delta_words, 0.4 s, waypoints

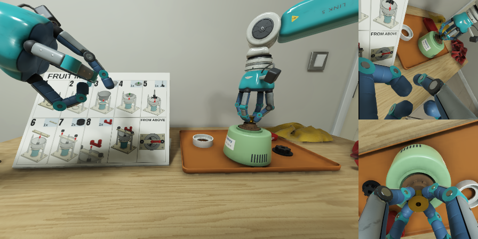R 209 78 341, 0 100 -1, -53 1 85, 18, tips 0 -15 122, 16 0 122, 0 16 122, -16 0 122. L -127 -10 215, 73 47 50, 40 -88 26, 6, tips 0 0 123, 19 0 91, 0 -19 91, -19 0 91. Base. Camera 206, 0 24 97, 100 0 0

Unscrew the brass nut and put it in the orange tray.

R up 2 away 1 cw 8 open 6t500496500i504500500m500504500r496500500 L right 0 close 1t500500500i500500500m500500501r500500500 B500500500
